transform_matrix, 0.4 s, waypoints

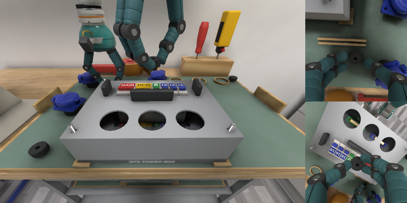R 391 -3 160, 0 0 -100, -60 80 0, 15, tips 0 -16 145, 12 16 146, -12 17 146. L 532 142 50, 1 0 -100, 0 100 0, 32, tips 0 25 146, 12 -24 146, -12 -24 146. Base. Head 0 37. Camera 195 0 216, 80 0 -60, 0 -100 0
right matrix: -0.801 -0.599 0.003 0.391 -0.599 0.801 0.005 -0.003 -0.005 0.002 -1.000 0.160; gripper: 0.015; thumb: 0.000 -0.016 0.145; index: 0.012 0.016 0.146; middle: -0.012 0.017 0.146
left matrix: -1.000 0.004 0.007 0.532 0.003 1.000 -0.003 0.142 -0.007 -0.003 -1.000 0.050; gripper: 0.032; thumb: 0.000 0.025 0.146; index: 0.012 -0.024 0.146; middle: -0.012 -0.024 0.146
base: 0.000 0.000 0.000
head: -0.002 0.648

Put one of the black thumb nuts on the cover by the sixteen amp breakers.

right matrix: -0.967 -0.254 0.001 0.438 -0.254 0.967 -0.003 -0.096 0.000 -0.003 -1.000 0.138; gripper: 0.001; thumb: 0.000 -0.006 0.141; index: 0.012 0.009 0.143; middle: -0.012 0.009 0.143
left matrix: -1.000 0.003 0.006 0.532 0.003 1.000 -0.003 0.142 -0.006 -0.003 -1.000 0.050; gripper: 0.033; index: 0.012 -0.024 0.147; middle: -0.012 -0.025 0.146
head: -0.002 0.646
